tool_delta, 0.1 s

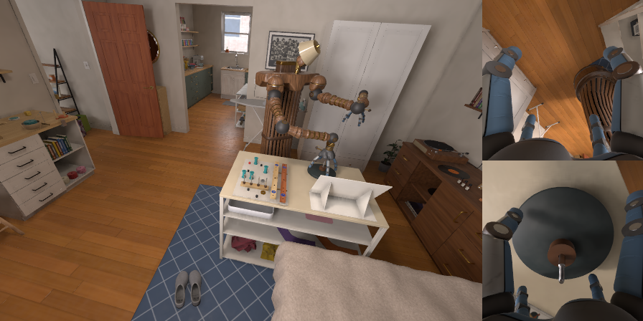R 765 932 1448, -1 100 -1, 99 0 -12, 195, tips 0 -108 180, 139 0 163, 0 107 180, -139 0 163. L 1247 711 2053, 0 100 0, 6 0 -100, 195, tips 0 110 179, 110 0 179, 0 -110 179, -110 0 179. Base. Camera 1790, 3 53 85, 100 -6 0

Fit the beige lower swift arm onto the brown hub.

R500500500500500500501t500497499i507500495m500503499r493500494 L500500500 B500500500
